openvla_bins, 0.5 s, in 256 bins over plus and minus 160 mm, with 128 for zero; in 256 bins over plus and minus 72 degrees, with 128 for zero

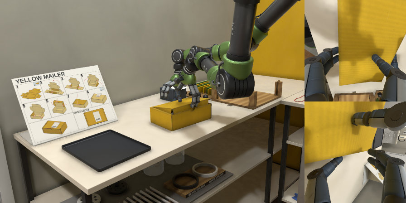R 78 -9 1514, -44 81 -39, -44 -58 -69, 60, tips 0 -40 146, 12 38 147, -12 38 146. L 164 1 1420, 3 95 30, -61 -22 76, 76, tips 0 50 145, 12 -44 147, -12 -44 147. Base. Camera 1306, -5 -96 -28

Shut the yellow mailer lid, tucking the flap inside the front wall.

128 128 128 128 128 128 123 128 128 128 128 128 128 128 128 128 128 129 128 127 128 128 164 128 136 129 128 120 129 128 120 128 128 128 128
